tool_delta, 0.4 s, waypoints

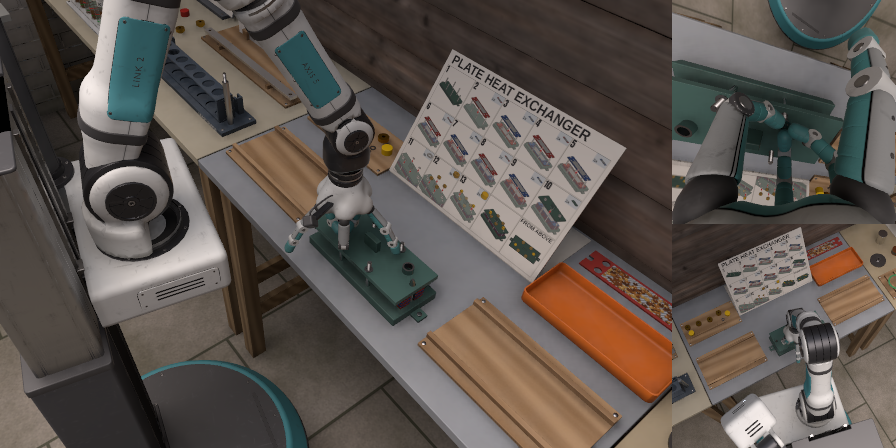R 28 802 759, 0 100 0, 1 0 100, 10, tips 0 -12 132, 98 -32 140, 8 11 133, -7 11 133, -97 -31 140. Base. Camera 886, 1 71 70, 100 -2 0

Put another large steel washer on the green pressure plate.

R500500506500500500490t500502499i500500500m498499499r502497497l500500500
